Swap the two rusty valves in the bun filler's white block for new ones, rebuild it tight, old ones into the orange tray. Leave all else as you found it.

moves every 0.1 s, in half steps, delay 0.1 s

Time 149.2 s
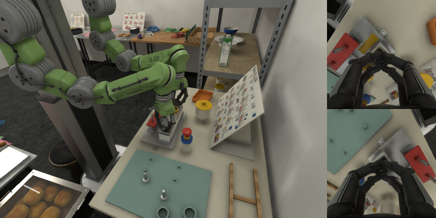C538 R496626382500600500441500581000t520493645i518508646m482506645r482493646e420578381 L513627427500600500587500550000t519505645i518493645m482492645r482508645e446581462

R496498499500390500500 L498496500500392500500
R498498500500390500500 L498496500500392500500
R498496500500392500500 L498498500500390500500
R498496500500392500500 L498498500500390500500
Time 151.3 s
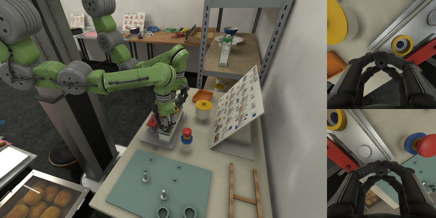C538 R496626381500600500553500415000t520493645i518508646m482506645r482493646e419562381 L513627427500600500410500457000t519505645i518493645m482492645r482508645e449591460

R498498502500514500500t499491501i500507500m500509501r500492500 L498498500500514500500t499511501i500492501m500493501r500507500
R498498502500530500500t499488502i500511501m500513502r500488501 L496498499500530500500t499514501i500488501m500489501r500511501
R498498502500562500500t499487502i500512501m500514502r500486501 L496498499500562500500t499514502i500486501m500487501r500512501
R498498500500592500500t499493501i500510501m500512501r500488501 L498498500500592500500t499511501i500488501m500488501r500510501
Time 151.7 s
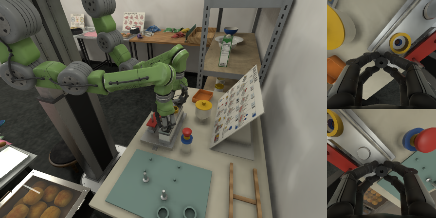C538 R496626382500600500530500405019t519482646i518517646m482517647r482484646e419563381 L513627427500600500402500480019t519518646i518484646m482484646r482517646e449591460

R498500500500606500500t500498500i500505500m500504500r500495500 L498500500500606500500t500503501i500495501m500493501r500504501
R498500500498608500500t500501500i500500501m500499500r500500501 L498500500500608500500t500499500i500500501m500499500r500500501
R498498500498608500500i500498500m500498500r500502500 L498498502500608500500i500502500m500502500r500499500
R498498500500606498500r500502500 L498498502500606500500m500503500
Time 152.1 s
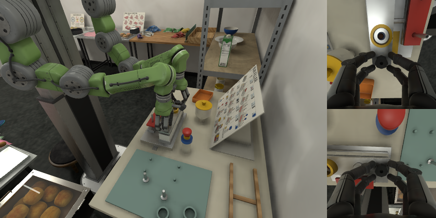C538 R496626381500600500461500408026t519480647i518521647m482521647r482479647e419566381 L513627427500600500413500548026t518521647i518479647m482478646r482521647e449589460

R496498501500608498500 L498498502500606500500
R496500499500608500500 L498498500500606500500
R498500500500608502500 L498498500500608500500
R500500500500606500500 L498500500498608500500
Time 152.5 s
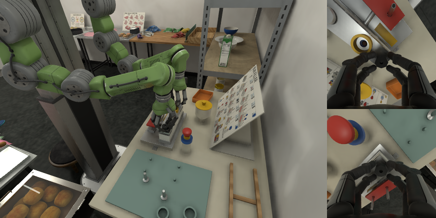C538 R496626381500600500406500465024t519480647i518520646m482520647r482480647e419570381 L513626427500600500474500597023t518520647i518481646m482480646r482520647e448587461

R500498500500606500500 L498500500500606500500
R496498501500606500500 L498498502500606498500
R496498499500606500500 L498498500500608500500
R498498500500608500500 L498500502500608500500
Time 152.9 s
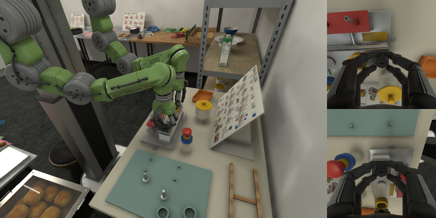C538 R496626381500600500409500542024t519480647i518520646m482520647r482480647e419574381 L513627427500600500552500585024t518520647i518481646m482481646r482520647e447585461

R500500500500608500500 L498498500500608500500
R498500500500608500500 L498498500500606500500
R498498502500608500500 L498498500500606498500
R498500500500606502500 L498498502500606498500
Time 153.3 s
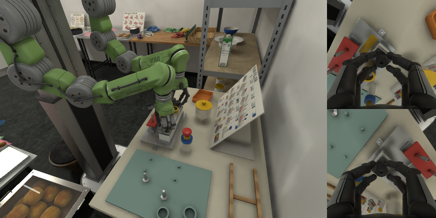C538 R496626381500600500469500595024t518480647i518520646m482520647r482480647e420577381 L514627427500600500598500521024t518520647i518481646m482481646r482520647e447582461

R498498500500606500500 L496498499500608500500
R498498500500608500500 L498500500500608500500
R498498502500606500500 L498500500500606500500
R498500500500606500500 L498498502500606500500
